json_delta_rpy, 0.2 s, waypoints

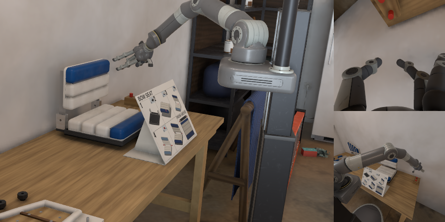R 681 -673 246, 55 -50 -67, 68 73 2, 39, tips 0 -32 175, 30 123 158, 0 30 178, -30 125 157. Base. Camera 136 1715 679, 13 -95 -28, -99 -15 7

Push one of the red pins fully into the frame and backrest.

{"arm": {"position": {"x": 0.1, "y": -0.1, "z": -2.4}, "thumb": {"thumb_x": 0.0, "thumb_y": -0.5, "thumb_z": 0.1}, "index": {"index_x": 0.0, "index_y": 1.4, "index_z": -0.9}, "middle": {"middle_x": 0.0, "middle_y": 0.5, "middle_z": -0.5}, "ring": {"ring_x": 0.0, "ring_y": 0.0, "ring_z": 0.2}}}
